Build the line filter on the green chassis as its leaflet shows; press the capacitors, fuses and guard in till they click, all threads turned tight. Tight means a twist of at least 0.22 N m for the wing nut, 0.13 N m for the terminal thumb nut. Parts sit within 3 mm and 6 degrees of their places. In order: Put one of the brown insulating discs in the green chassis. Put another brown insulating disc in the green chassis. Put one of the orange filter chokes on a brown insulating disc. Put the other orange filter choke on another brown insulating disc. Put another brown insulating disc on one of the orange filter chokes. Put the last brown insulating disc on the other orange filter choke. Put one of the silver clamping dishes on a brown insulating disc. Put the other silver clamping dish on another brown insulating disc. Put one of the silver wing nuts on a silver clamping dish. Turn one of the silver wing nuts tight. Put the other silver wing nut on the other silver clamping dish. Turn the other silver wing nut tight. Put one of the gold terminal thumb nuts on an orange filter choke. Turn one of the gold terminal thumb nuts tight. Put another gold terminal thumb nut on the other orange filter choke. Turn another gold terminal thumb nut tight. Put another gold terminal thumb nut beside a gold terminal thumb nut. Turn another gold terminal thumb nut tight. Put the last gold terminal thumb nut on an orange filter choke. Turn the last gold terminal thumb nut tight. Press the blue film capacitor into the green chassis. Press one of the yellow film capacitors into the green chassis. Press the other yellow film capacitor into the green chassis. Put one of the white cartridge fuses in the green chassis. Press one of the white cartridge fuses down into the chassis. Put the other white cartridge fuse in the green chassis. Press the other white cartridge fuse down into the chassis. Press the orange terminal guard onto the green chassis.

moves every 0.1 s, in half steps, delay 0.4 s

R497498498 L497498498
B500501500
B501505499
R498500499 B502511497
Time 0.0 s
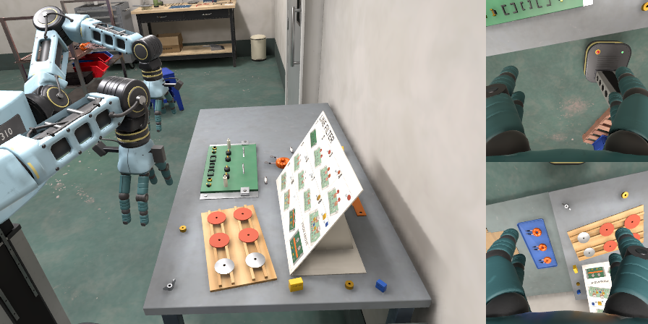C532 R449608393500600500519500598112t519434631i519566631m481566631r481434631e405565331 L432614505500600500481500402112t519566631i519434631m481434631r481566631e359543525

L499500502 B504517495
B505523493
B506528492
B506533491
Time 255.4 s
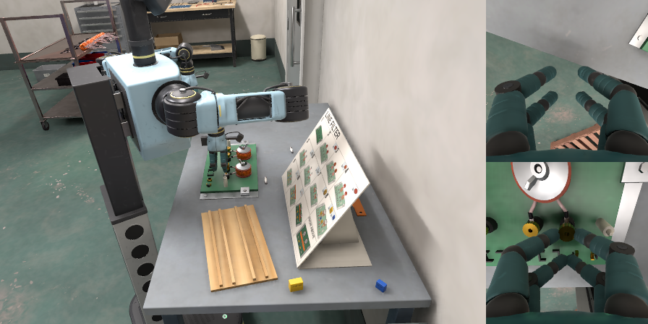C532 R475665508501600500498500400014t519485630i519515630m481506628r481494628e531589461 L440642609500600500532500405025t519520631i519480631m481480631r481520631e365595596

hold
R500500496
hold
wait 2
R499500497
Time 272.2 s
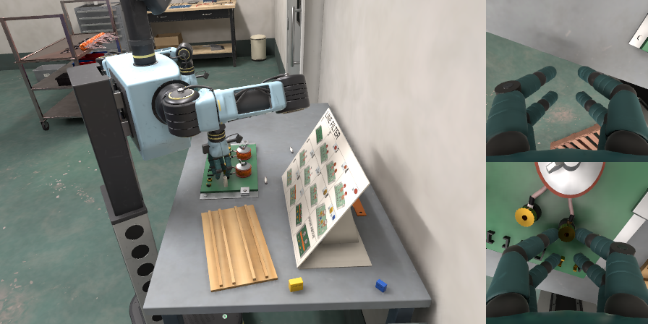C532 R475668506500600500542500409017t518484632i519517631m481515631r481484631e530583462 L440642609500600500532500405025t519520631i519480631m481480631r481520631e365594596

R499498497500504500500t500529484i500461473
R498498499500518500500t500527485m500473480r500528480
R499498502501536498500m500473480
R498498503503550499500
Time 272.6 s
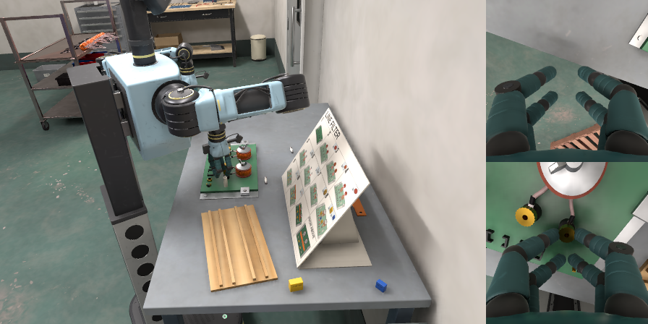C532 R475668506500600500543500410013t518485631i519515631m481505628r481494627e530583462 L440642609500600500532500405025t519520631i519480631m481480631r481520631e365594596

R497498505503552499500
R498498503500538500500
R500498500500520500500
R499498497
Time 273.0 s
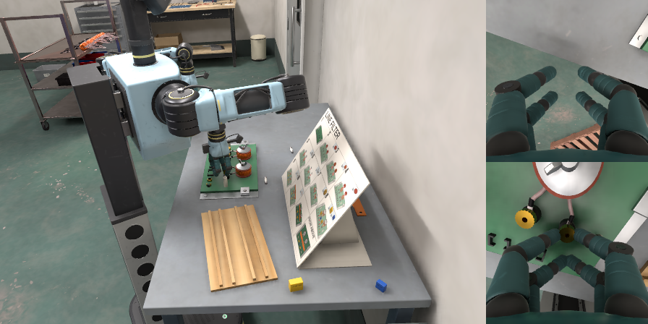C532 R475668506500600500531500405013t518486630i519515631m481504627r481495627e530584462 L440642609500600500532500405025t519520631i519480631m481480631r481520631e365594596

hold
hold
R499498502500530500500e497502505
R499498506500556500500
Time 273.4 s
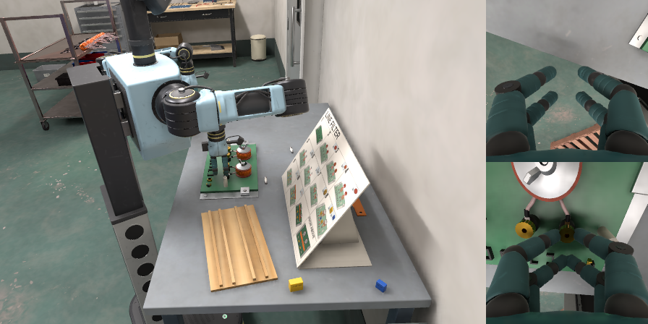C532 R475668507500600500512500401013t517486630i519515631m481504627r481495627e530586462 L440642609500600500532500405025t519520631i519480631m481480631r481520631e365594596

R500498504500554500500
hold
hold
R504498498
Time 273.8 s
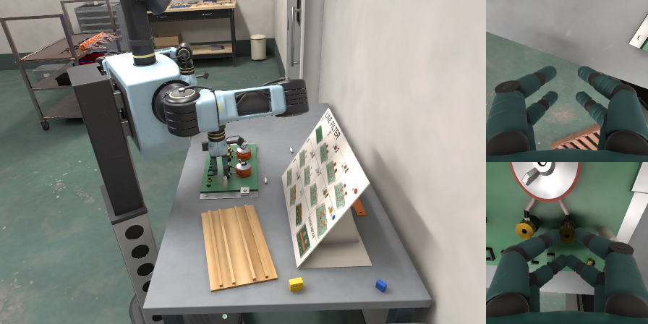C532 R475668508500600500504500400013t517486630i519515631m481504627r481495627e530586462 L440642609500600500532500405025t519520631i519480631m481480631r481520631e365594596

hold
R502500497500500500500
hold
hold
